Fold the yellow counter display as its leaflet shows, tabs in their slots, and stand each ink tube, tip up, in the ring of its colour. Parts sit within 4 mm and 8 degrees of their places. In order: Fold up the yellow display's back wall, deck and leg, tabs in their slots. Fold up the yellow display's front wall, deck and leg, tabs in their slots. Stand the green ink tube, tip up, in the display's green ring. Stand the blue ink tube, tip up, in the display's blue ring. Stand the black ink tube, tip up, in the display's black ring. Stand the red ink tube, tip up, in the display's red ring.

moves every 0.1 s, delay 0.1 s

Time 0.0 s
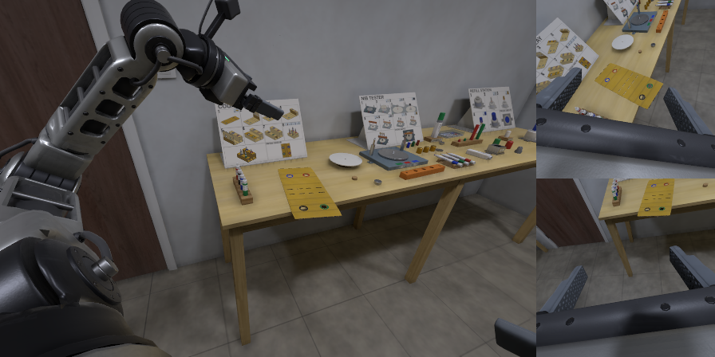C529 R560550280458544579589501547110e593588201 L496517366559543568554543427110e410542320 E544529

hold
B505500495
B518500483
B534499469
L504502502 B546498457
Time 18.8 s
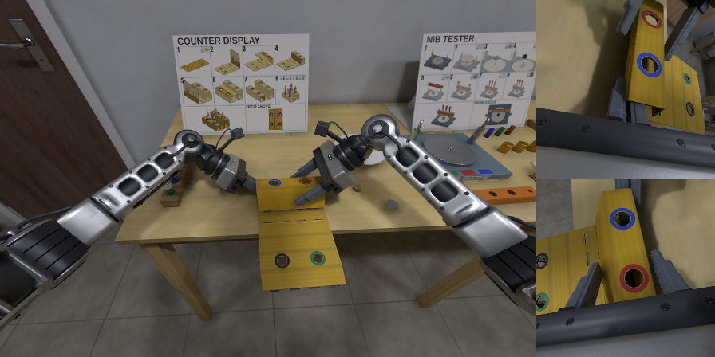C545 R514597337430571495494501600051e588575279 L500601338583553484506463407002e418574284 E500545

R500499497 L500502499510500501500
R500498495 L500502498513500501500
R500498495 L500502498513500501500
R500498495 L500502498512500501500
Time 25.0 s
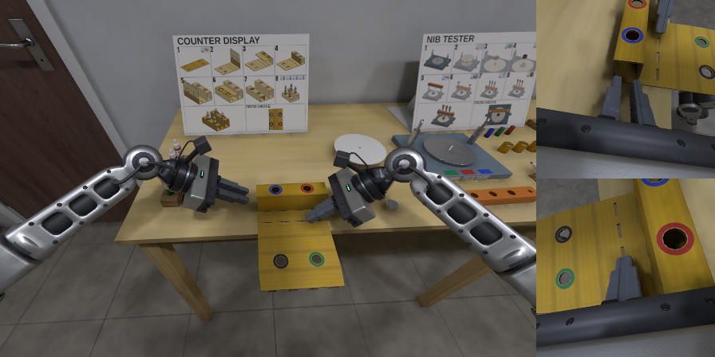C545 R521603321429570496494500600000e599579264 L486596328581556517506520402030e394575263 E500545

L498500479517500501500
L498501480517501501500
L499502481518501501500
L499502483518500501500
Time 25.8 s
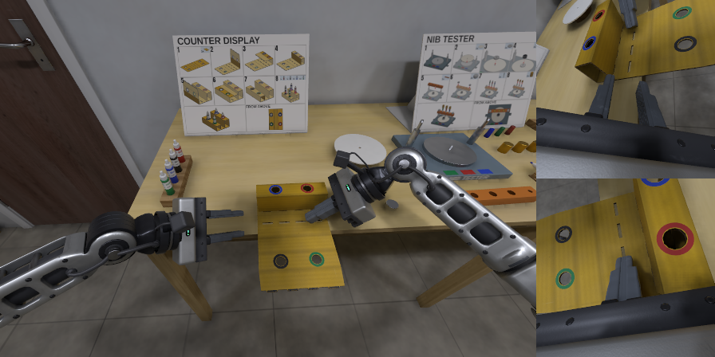C545 R521603321429570496494500600000e599579264 L485597313580543543505566425030e385574244 E500545

L501504487517500501500
L501504487517500501500
L501505488518500501500
L502506489518500501500
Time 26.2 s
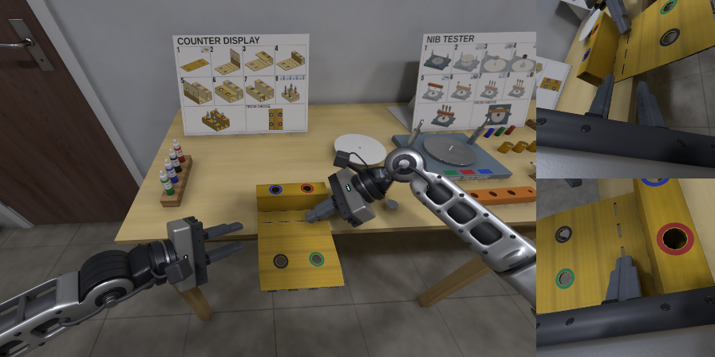C545 R521603321429570496494500600000e599579264 L485598307579531553503584446030e385576233 E500545

L503507491518500501500
L503507492517500501500
L503508493517500501500
L504509494518500501500e506506494
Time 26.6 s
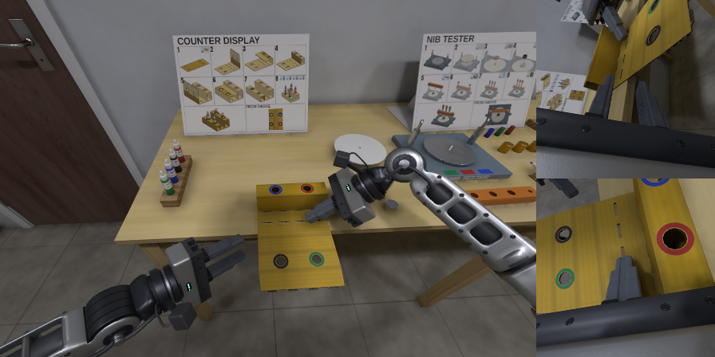C545 R521603321429570496494500600000e599579264 L486601302578517560502596471030e388579224 E500545

L504510495518500501500e505505501
L503509496516500501500e504505504
L502506497510500501500e502503503
L501502499
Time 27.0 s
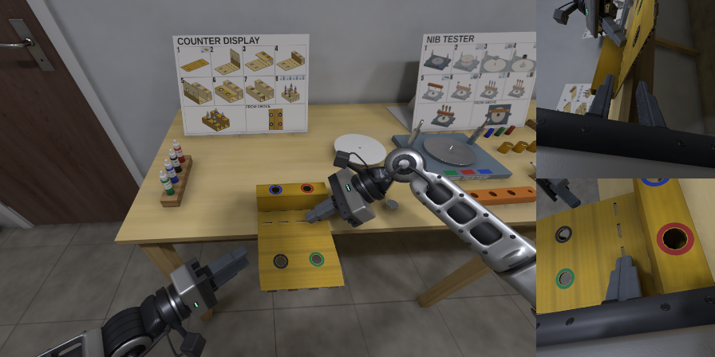C545 R521603321429570496494500600000e599579264 L488605299578501562500600499030e390582224 E500545

hold
hold
L511500510500500500492
L522500519e516517518
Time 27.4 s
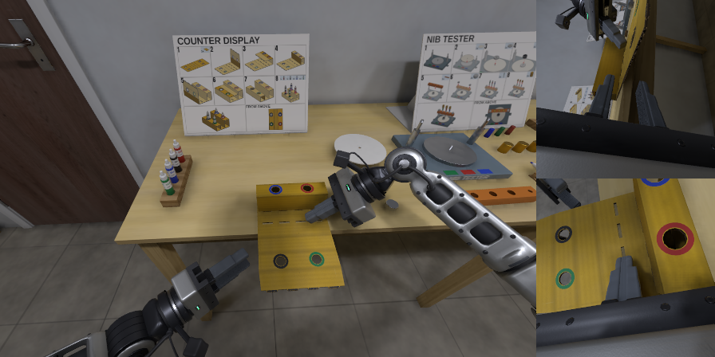C545 R521603321429570496494500600000e599579264 L488605300578500562500600500029e392584225 E500545

L523501518e516515519
L516501513e513511512
L509500507e508506505
L503500503499500500500e503502501
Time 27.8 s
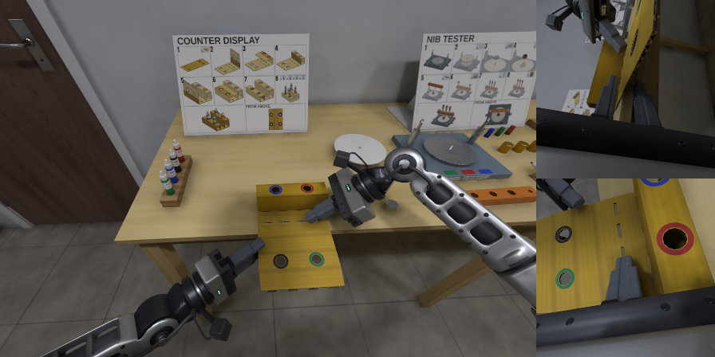C545 R521603321429570496494500600000e599579264 L497605307578500562500600500022e398589231 E500545

hold
hold
hold
L500500500500500500478
hold
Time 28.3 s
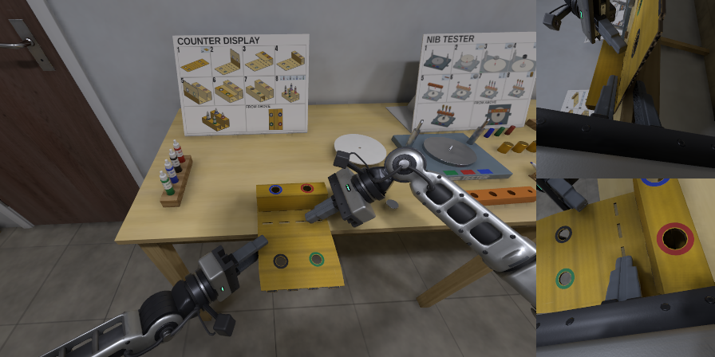C545 R521603321429570496494500600000e599579264 L497605307578500562500600500022e398589231 E500545

hold
hold
hold
L500500500499500500500
R500502500 L500500500494500500500
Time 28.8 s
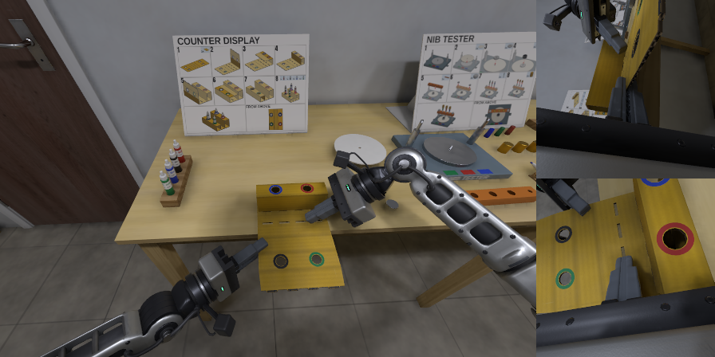C545 R521603321429570496494500600000e599579264 L497605307578500562500600500002e398589231 E500545

L500500500487500499500
R500490500 L500499501482500499500
R500468500 L500499501481500499500
R500451501 L500500500481500499500
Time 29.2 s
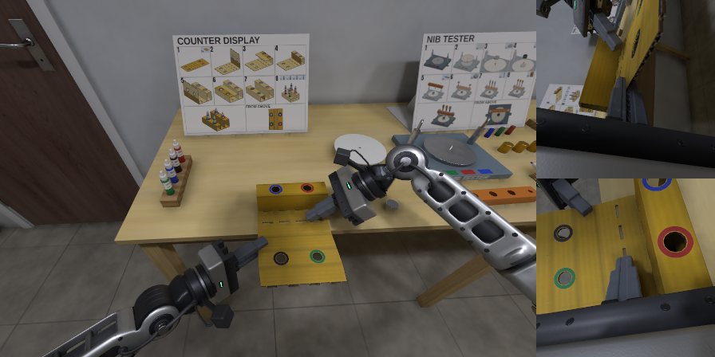C545 R521597321429571496494500600000e600577266 L497604307578513561502597477002e401591226 E500545

R500447500 L500501500481500499500
R499454494500498499500 L500501500480500499500
R496465484501496497500 L500500501480500499500
R492479471501493494500 L500500501481500499500
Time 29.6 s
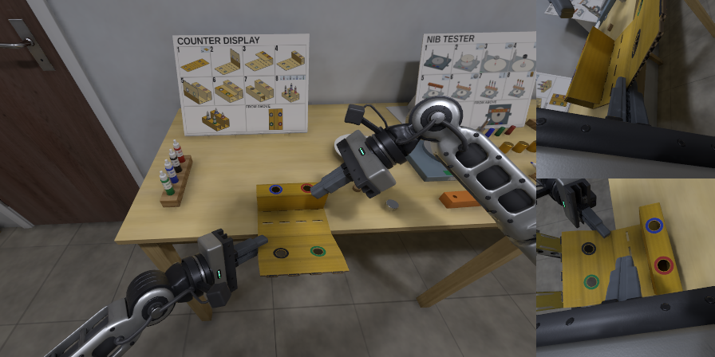C545 R520578319430572495492499600000e601571271 L497604307579526556503589454002e405593223 E500545

R488492458501490492500e497498505 L500500501481500500500
R487500451502488491540 L500500501481500500500
R487503449502488490540 L500500501481500499500
R488504452502488490540 L500500502480500499500
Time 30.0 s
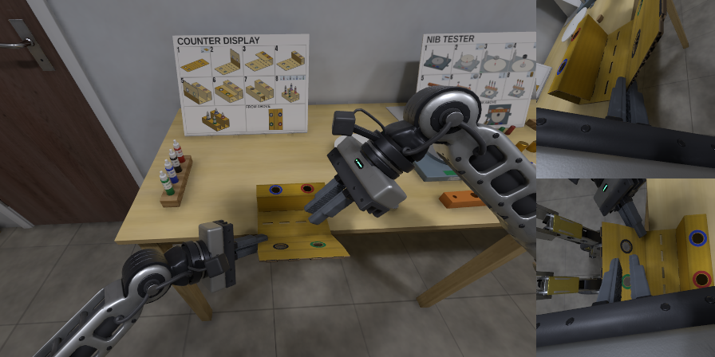C545 R515575297443581487475498597040e599569275 L497603308580540545505571429002e410596227 E500545

R488506456501489492526 L500500502480500499500
R491511467500492494500 L500501502482500500500
R496518484500496497500 L500501502484500500500
R499518495500498499500 L500501501489500500500
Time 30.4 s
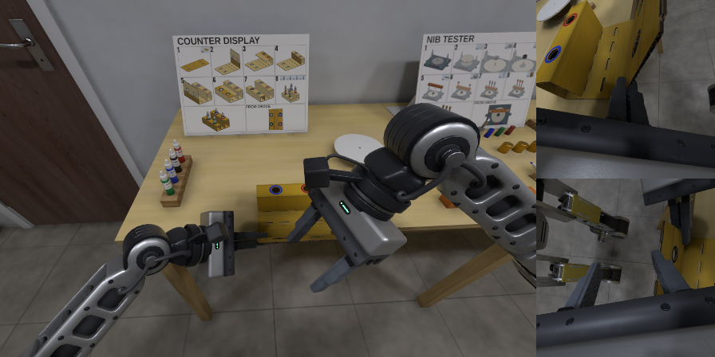C545 R511579283453586482464500593066e596570278 L497603308580549534505552415002e411597233 E500545

R500510499 L500501501495500500500
R500502500
hold
hold
R497499512500508500500
